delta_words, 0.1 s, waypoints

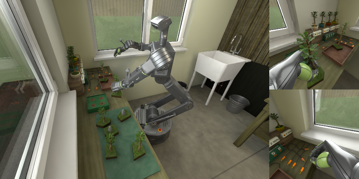R -205 491 1353, -52 80 -29, -49 0 87, 0, tips 16 43 124, 24 53 125, 6 50 125, -10 41 61, -21 40 55. L -126 577 828, -2 82 58, 100 3 -1, 2, tips 15 -37 123, 24 -53 125, 6 -56 125, -10 -42 56, -22 -42 51. Base. Camera 707, 2 58 82, 100 -3 0

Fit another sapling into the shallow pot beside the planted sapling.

R right 0 ccw 1t499504499i499497499m500498499r500500500l501500501 L left 5 up 8 near 9 cw 15 tipleft 1 close 2t501485495i499507497m500510495r500500500l500500500 B500500500
